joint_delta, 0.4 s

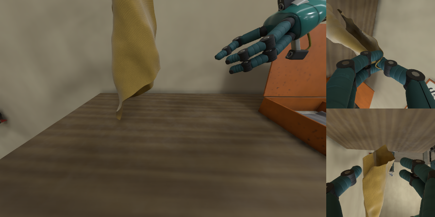R joints 67 77 -57 104 133 -49 -155, 476 -147 253, 14 81 -57, -99 8 -13, 65, tips 0 -41 145, 12 41 146, -12 40 146. L joints 125 61 -68 100 -92 85 75, 508 92 531, 70 -13 -71, 72 15 68, 0, tips 0 1 142, 12 -5 145, -12 -5 145. Torso joints 485. Base. Head 0 28. Camera 199 0 270, 88 0 -47, 0 -100 0

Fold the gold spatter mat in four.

R500500500500500500500501t500500500i500500500m500500500 Lt500484490i500516491m500517491 B500500500
